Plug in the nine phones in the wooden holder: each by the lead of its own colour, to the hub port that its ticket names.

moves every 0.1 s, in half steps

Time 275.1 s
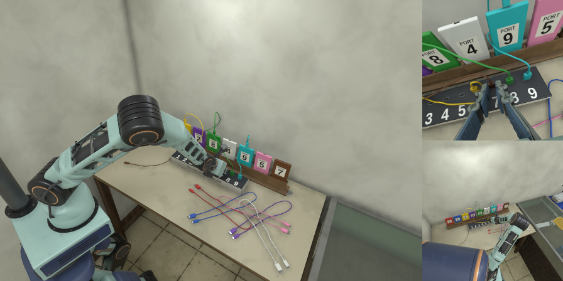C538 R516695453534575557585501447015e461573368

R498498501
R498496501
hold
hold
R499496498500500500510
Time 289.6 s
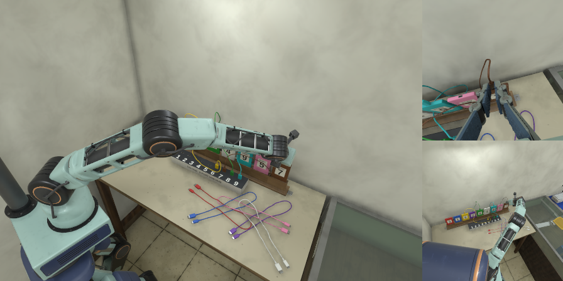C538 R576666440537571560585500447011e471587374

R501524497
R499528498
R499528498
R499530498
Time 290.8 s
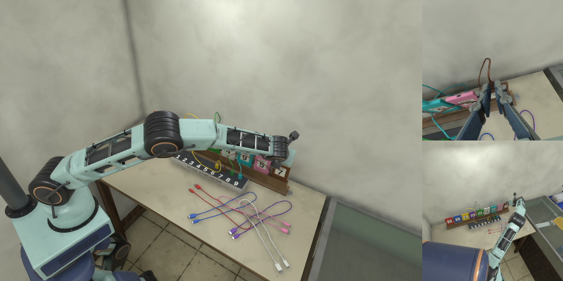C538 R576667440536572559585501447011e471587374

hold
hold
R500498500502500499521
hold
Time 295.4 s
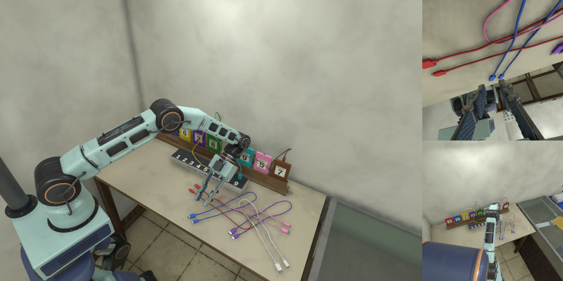C538 R495698413449566444574500432032e465603420

R480514478
R475520469502502499500
R475524469
R480526476502500499500
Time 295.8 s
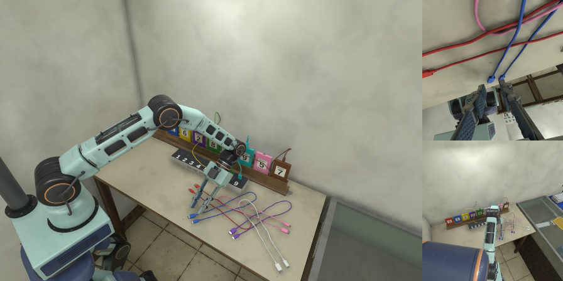C538 R489703406449566446573500432032e464599418

R488528486
R495522493
R497516497
R497508499
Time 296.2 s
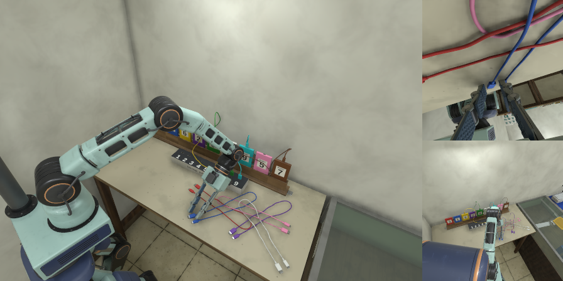C538 R488707405449567446573500432032e465600418

hold
hold
R500504500500500500468
hold
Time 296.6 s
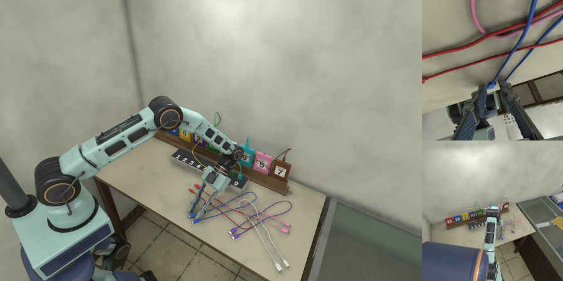C538 R488707405449567445573500432026e465600418

hold
hold
hold
hold
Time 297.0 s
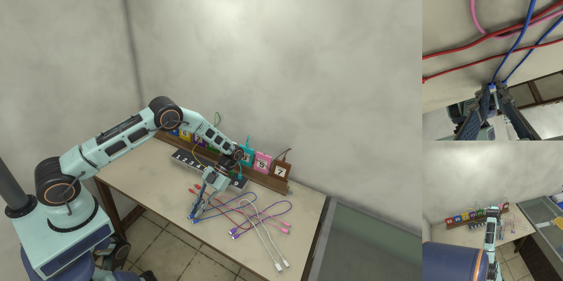C538 R488707405449567445573500432016e465600418

hold
hold
R498502501502500499510
R498500501502500499509
R499500498
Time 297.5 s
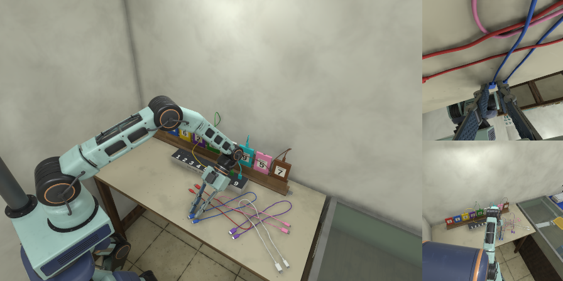C538 R488707405449567446573500432026e465600418

hold
hold
hold
R507490506500498500508
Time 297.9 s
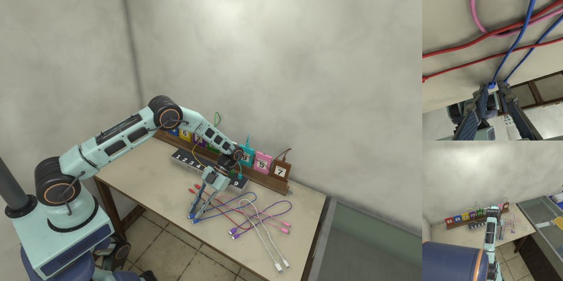C538 R488707405449567446573500432025e465599418

R511480511500496500500
R503480507501490497500
R492488497501484497500
R490502491501486497500
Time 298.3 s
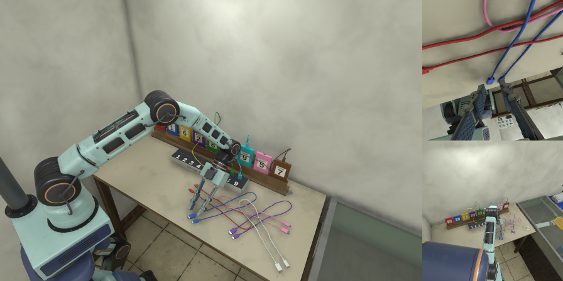C538 R488703405455568442579500439033e462596419

R492516490
R495518493500498500500
R497514497
R499508498
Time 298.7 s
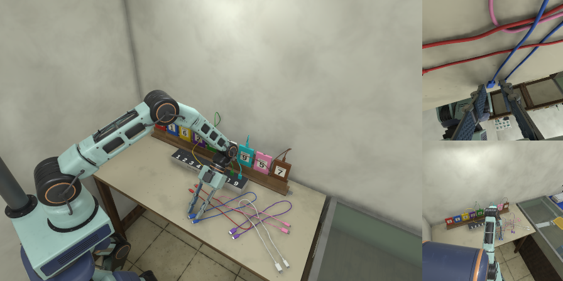C538 R487706404457568441580500440033e462596419

hold
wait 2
R497504499500500500467
hold
hold
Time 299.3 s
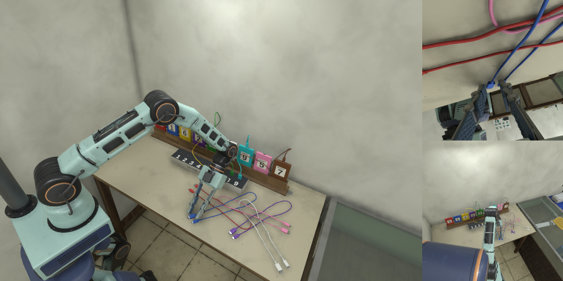C538 R488707404457568441580499440026e462596420

hold
hold
hold
R500500500
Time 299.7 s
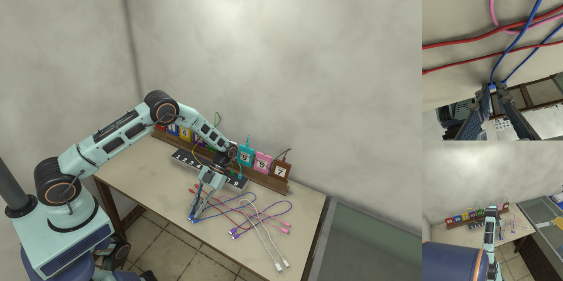C538 R487707404457568441580499440015e462596420

hold
hold
R500500500500500500510
hold
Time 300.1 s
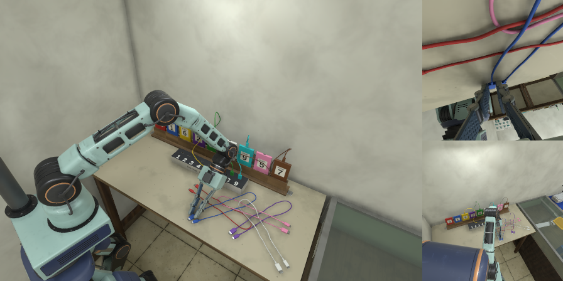C538 R487707404457568441580499440022e462596420

hold
hold
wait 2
R504490505502502499475
R508478510506506498500
